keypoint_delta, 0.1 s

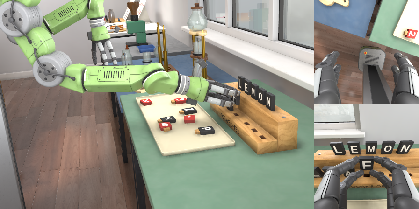R 203 364 1163, 93 34 16, 18 -1 -98, 32, tips 18 -24 147, 18 24 147, -18 15 144, -18 -15 144. L -241 313 1597, 7 100 -2, 45 -5 -89, 126, tips 18 74 147, 18 -74 147, -18 -74 147, -18 74 147. Base. Camera 460, -2 31 95, 100 8 0

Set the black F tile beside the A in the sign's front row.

R499506503505495482499495512t500507498i500491497m500501500r500500500 L500500500 B500500500
